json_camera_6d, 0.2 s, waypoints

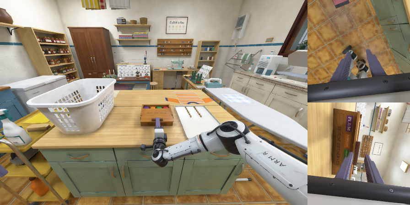R 26 131 694, -1 -46 89, 0 -89 -46, 34. L -353 163 204, 0 89 46, 33 -43 84, 44. Base. Head -13 27. Camera 536, 0 -89 -46
{"right": {"position": [0.026, 0.131, 0.694], "rotation": [-1.000, 0.010, -0.009, -0.004, -0.890, -0.456], "gripper": 0.034}, "left": {"position": [-0.353, 0.163, 0.204], "rotation": [-0.944, -0.150, 0.295, 0.331, -0.434, 0.838], "gripper": 0.044}, "base": [0.000, 0.000, 0.000], "head": [-0.233, 0.477]}

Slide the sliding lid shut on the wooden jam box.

{"right": {"position": [0.025, 0.114, 0.713], "rotation": [-1.000, -0.003, -0.016, 0.010, -0.889, -0.457], "gripper": 0.034}, "left": {"position": [-0.353, 0.163, 0.204], "rotation": [-0.940, -0.156, 0.304, 0.342, -0.431, 0.835], "gripper": 0.044}, "base": [0.000, 0.000, 0.000], "head": [-0.232, 0.477]}
